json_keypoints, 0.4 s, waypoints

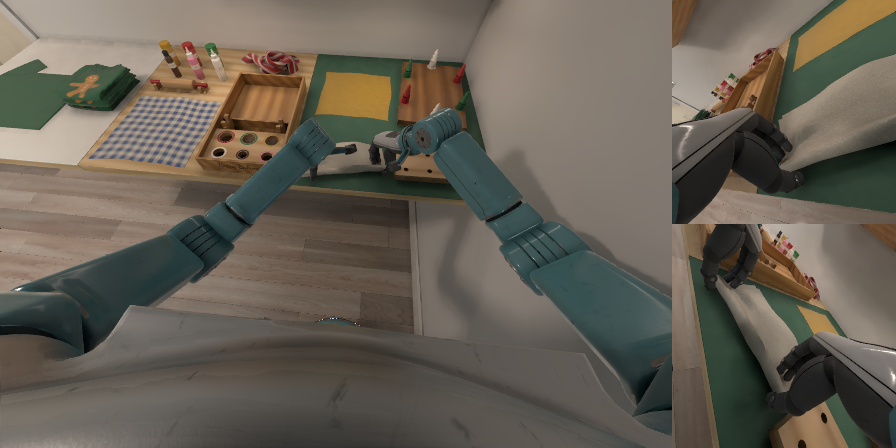R 608 -78 18, 1 1 -100, 82 57 1, 29, tips 15 24 124, 21 68 125, 4 68 125. L 576 124 15, 1 0 -100, -85 -53 -1, 32, tips 15 -19 125, 21 -66 125, 4 -66 125. Base. Camera 158 6 515, 45 4 -89, 10 -100 0
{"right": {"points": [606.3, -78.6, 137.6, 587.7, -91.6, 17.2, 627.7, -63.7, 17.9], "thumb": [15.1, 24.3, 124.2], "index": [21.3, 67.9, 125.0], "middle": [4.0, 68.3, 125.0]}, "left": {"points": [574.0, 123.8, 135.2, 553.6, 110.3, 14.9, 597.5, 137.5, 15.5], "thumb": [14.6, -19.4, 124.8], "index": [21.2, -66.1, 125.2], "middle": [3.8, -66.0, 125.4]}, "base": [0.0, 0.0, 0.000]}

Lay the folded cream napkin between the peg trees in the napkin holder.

{"right": {"points": [606.8, -78.5, 137.4, 593.1, -88.0, 17.2, 623.2, -67.0, 17.6], "thumb": [15.2, 30.7, 124.2], "index": [21.3, 61.4, 125.0], "middle": [4.0, 61.8, 125.0]}, "left": {"points": [574.2, 124.1, 132.5, 560.6, 115.2, 12.3, 590.8, 134.0, 12.7], "thumb": [14.7, -27.5, 124.7], "index": [21.2, -59.4, 125.3], "middle": [3.8, -58.0, 125.4]}, "base": [0.1, 0.0, 0.000]}
